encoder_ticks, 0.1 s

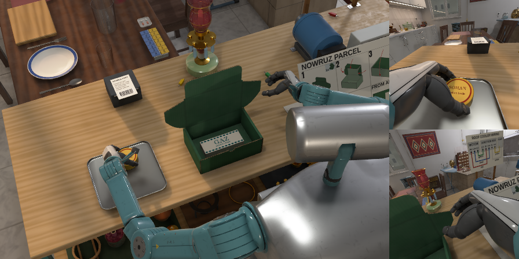R joints 58 44 -57 121 16 -76 126, 568 -145 236, 53 58 -62, 74 -67 0, 40, tips 15 19 124, 21 74 126, 4 74 125. L joints 36 33 -13 67 48 -46 32, 636 366 41, 26 -51 -82, -89 -46 0, 71, tips 15 0 124, 21 -86 125, 4 -85 125. Torso joints 346. Base. Camera -350 465 1367, 59 -22 -78, -39 -92 -4
2704,2546,1398,3429,2235,1181,3481,40,15,19,124,21,74,126,4,74,125,2456,2425,1897,2805,2598,1527,2412,71,15,0,124,21,-86,125,4,-85,125,346,0,0,2048

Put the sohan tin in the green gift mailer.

2704,2546,1398,3430,2235,1181,3482,40,15,18,125,21,73,125,4,75,125,2413,2455,1915,2930,2566,1468,2494,56,16,-19,125,20,-70,124,4,-79,124,346,0,0,2048
